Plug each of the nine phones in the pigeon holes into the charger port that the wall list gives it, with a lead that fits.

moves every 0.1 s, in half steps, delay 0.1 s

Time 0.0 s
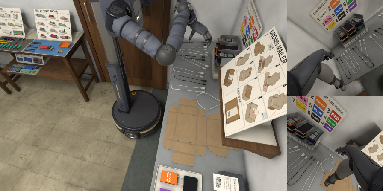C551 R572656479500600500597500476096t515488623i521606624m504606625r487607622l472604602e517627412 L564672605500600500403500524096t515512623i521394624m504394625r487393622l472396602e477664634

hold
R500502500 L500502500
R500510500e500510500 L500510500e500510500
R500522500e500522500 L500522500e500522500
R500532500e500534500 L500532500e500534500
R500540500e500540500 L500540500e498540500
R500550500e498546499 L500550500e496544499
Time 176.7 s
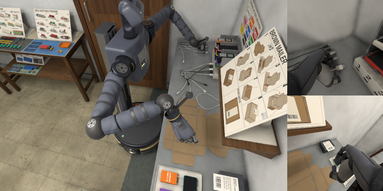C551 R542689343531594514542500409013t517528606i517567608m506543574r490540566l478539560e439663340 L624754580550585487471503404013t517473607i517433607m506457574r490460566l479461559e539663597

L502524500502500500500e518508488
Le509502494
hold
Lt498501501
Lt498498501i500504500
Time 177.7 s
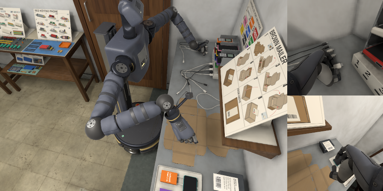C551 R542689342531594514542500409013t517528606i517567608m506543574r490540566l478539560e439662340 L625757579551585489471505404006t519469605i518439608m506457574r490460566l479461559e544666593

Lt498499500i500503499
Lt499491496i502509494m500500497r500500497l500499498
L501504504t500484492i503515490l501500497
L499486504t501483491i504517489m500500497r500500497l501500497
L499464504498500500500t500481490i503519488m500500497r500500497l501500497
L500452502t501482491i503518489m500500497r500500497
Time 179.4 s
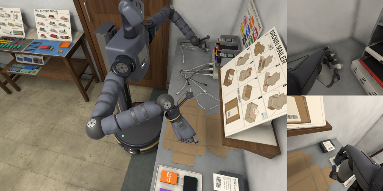C551 R542689343531594514542500409013t517528606i517567608m506543574r490540566l478539560e439662340 L625748579550586488471504404004t518467606i518441608m507456563r490459556l478459551e538663597

L492478485500498500500
L486460466500494500500
L478460442498490499500
L471476421498488499500t501489494i502511493
L469504413498488500500t501487493i503513492
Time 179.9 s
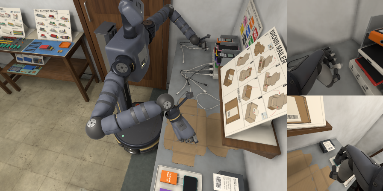C551 R542689343531594514542500409013t517528606i517567608m506543574r490540566l478539560e439662340 L622741573551585490475503403005t518467606i518441608m507455563r490457556l478458550e538663598

L475530420498488500500t501485492i503515491
L501546442500492500500t501483490i503517489
L527550467500496500500t502484492i501516490e556514452
L541542482t501489494i500512493m500500499e547508456
L540528488t501490495i501510494e531510468
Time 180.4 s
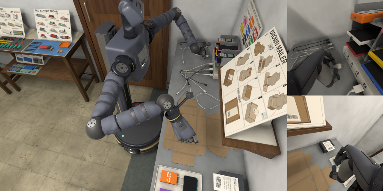C551 R542689343531594514542500409013t517528606i517567608m506543574r490540566l478539560e439662340 L619749555552585493484502401004t518467606i519441609m507455563r490457556l478458550e552666587

L523514494t501488494i502512493e516510482
L506506499t501489494e505502495
Lt501491495i502510494
hold
hold
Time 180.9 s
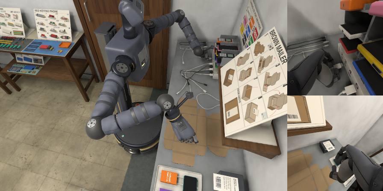C551 R542689343531594514542500409013t517528606i517567608m506543574r490540566l478539560e439662340 L625753554552585493484502401005t519467607i518441609m507455562r490457556l478458550e556667582

hold
hold
hold
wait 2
L502498500502504501500
L504498499502508501500
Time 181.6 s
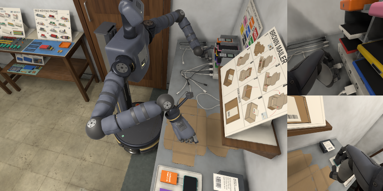C551 R542689343531594514542500409013t517528606i517567608m506543574r490540566l478539560e439662340 L625753554552585493483502401005t519467606i518441609m507455562r490457556l478458550e556667582

L504498499502510501500
L502498500502510501500
L502498500502508501500
hold
hold
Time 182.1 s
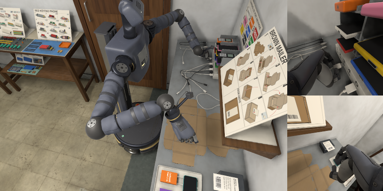C551 R542689343531594514542500409013t517528606i517567608m506543574r490540566l478539560e439662340 L626753553550586491475504403005t519467606i518441609m507455562r490457556l478458550e555666583

L502500500
L504500499498502499500
L506500499
L506500499
L507500496
L507500496
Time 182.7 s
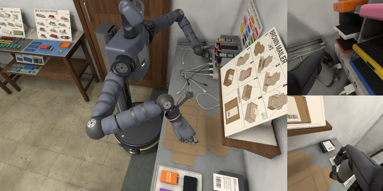C551 R542689343531594514542500409013t517528606i517567608m506543574r490540566l478539560e439662340 L627753553551586490475503403005t519467606i518441609m507455562r490457556l478458550e555666583

L509498496t501490495m500500501
L511498495t501488494i502513493
Lt502486492i503514491
Lt502484491i503516490
Lt502483490i504518489
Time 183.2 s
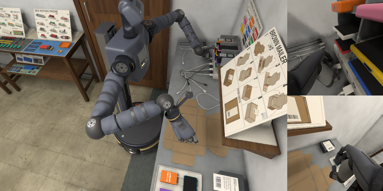C551 R542689343531594514542500409013t517528606i517567608m506543574r490540566l478539560e439662340 L628753553550586490475503403005t518467606i518440609m507455563r490457556l478458550e556667583

Lt502481489i503520487
Lt503481489
hold
L509500494496500501500
L513502493488500503500
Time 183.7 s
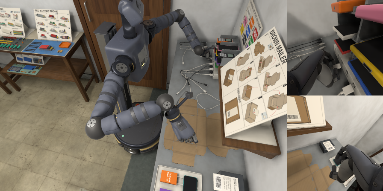C551 R542689343531594514542500409013t517528606i517567608m506543574r490540566l478539560e439662340 L628752553551586490475503403004t518467606i519440609m507455563r490457556l478458550e556667583

L517500492496502501500
L518500490518502496500
L520502487514500497500
L520502487488500503500
L518498490482502502500
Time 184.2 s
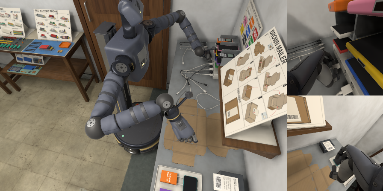C551 R542689343531594514542500409013t517528606i517567608m506543574r490540566l478539560e439662340 L629753552551586493475507403004t518467606i519440609m507455563r490457556l478458550e558667580

L516496490500502498500
L512498491507502496500
L510500491506500499500
hold
hold
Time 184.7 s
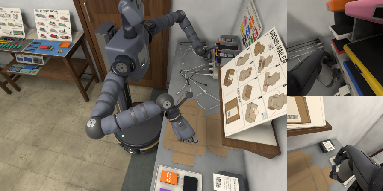C551 R542689343531594514542500409013t517528606i517567608m506543574r490540566l478539560e439662340 L630753552550586490475503403004t518466606i519440609m507455563r490457556l478458550e558667581

Lt503487493i502515491
Lt501496498i501505498
Lt500501500i500499500
Lt500503501i498498500
Lt500505501i499497500
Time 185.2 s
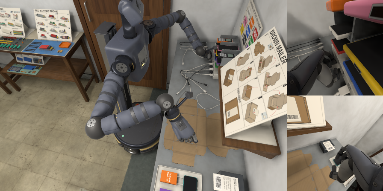C551 R542689343531594514542500409013t517528606i517567608m506543574r490540566l478539560e439662340 L630753552550586490475504403005t518466605i520439609m507455563r490457556l478458550e558667580

L503500495500502500500t500505501i499496499
Li499495499m500501505r500501502l500501501
Lt499502500i498496498m500502507r500502506l501502505
L499500502i498499499m500502508r500502504l501503505
L495500505m500500506r500502506l501501506
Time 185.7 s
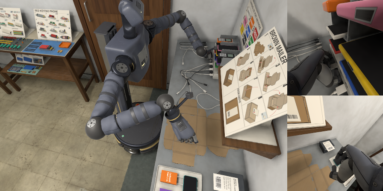C551 R542689343531594514542500409013t517528606i517567608m506543574r490540566l478539560e439662340 L632753550551586490474503403014t518472607i518432608m507456567r490458558l478459552e558668580

L491500506i500501500r500501505
L489498505i500501500m500499502l500500503
L488492503l500500502
L486470503r500500501
L484448510m500500501r500500501
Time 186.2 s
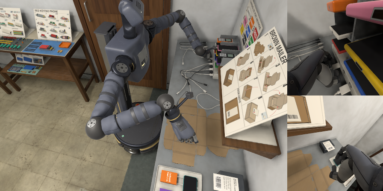C551 R542689343531594514542500409013t517528606i517567608m506543574r490540566l478539560e439662340 L629753552550586490474504403014t517473606i517433608m507456573r490460565l479461559e557667582

L483442541499498502500
L486450571499496504500
L491472593500494508500
L498492603500492508500
L499500609500492508500
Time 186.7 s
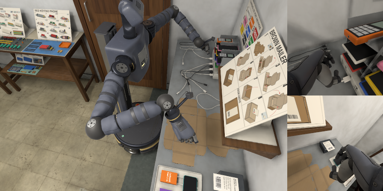C551 R542689343531594514542500409013t517528606i517567608m506543574r490540566l478539560e439662340 L626740565548587491477502403014t517473606i517433608m507456574r490460566l479461559e545663593

L499502609500494508500
L499510607498494509500
L499518599499494506500
L500530576501494504500
L499534548501496504500
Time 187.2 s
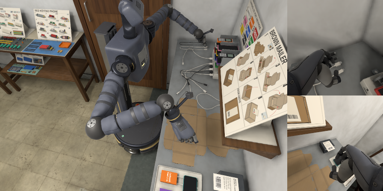C551 R542689343531594514542500409013t517528606i517567608m506543574r490540566l478539560e439662340 L625743594542591493483500401014t517473606i517433608m507456574r490460566l479461559e535662599

L499522521
L499506506500500500500
L500500500
hold
Lt500495500i500505500
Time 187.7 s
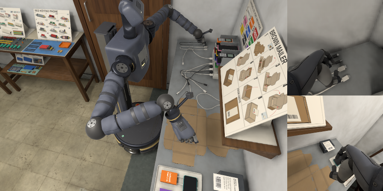C551 R542689343531594514542500409013t517528606i517567608m506543574r490540566l478539560e439662340 L625747601540591493484500401014t517473606i517433608m507456574r490460566l479461559e536663599

L506506499499500496500
L512510497498502492500i500505500
L514512497498502490500i500505500
L514512499500502490500t500499500i500505500e513498495
L514512499500502490500t500498500
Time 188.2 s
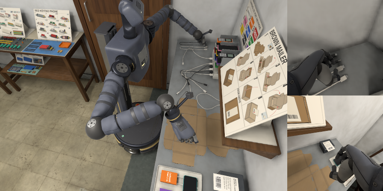C551 R542689343531594514542500409013t517528606i517567608m506543574r490540566l478539560e439662340 L627749600544589492483499401006t517468606i518439608m507456574r490460566l479461559e537664598

L514512497498502490500t500497500i500502500
L510516498498502492500t500497500
L510516498498502492500t500500499i500502499
L506518499t501495497i501507497m500500498r500500498l500500499
L502518500t500500499i500502499m499500500r499500500l500501500
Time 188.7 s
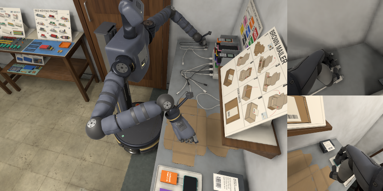C551 R542689343531594514542500409013t517528606i517567608m506543574r490540566l478539560e439662340 L631753599551585490481499402001t517465606i518443608m507456574r490460566l479461559e540664596

L500510500t501495498i501504498m500500498r500500498l500500499
L500504500t500500502i499496502m500500501r500500501l501500501
Lt500501502i499495502
Lt500502503i499494503
L502504500t499503503
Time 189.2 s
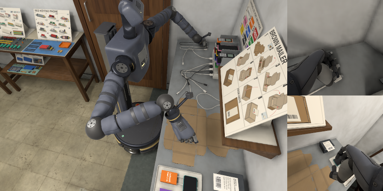C551 R542689343531594514542500409013t517528606i517567608m506543574r490540566l478539560e439662340 L631755599552585490481500402000t518461605i519445606m507456574r490460566l479461559e542665595

L509504496500506500500i499496502
L517504494500510500500t499503502i499497502
L520504491500512500500t499503502
L522506491500512500500t499503502
L522506491500514500500
